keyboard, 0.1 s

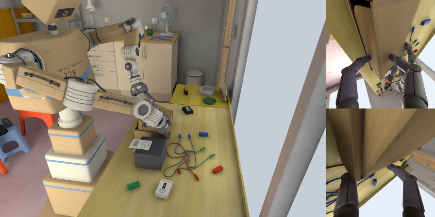R 29 575 858, 31 69 66, -3 -69 73, 30, tips 0 -24 146, 0 22 146. L -86 523 932, 31 84 -44, 89 -42 -17, 42, tips 0 28 146, 0 -30 147. Base. Camera 633, 0 48 88, 100 0 0

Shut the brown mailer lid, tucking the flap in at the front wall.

R> index 0 0 1 L> a1 f2 x15
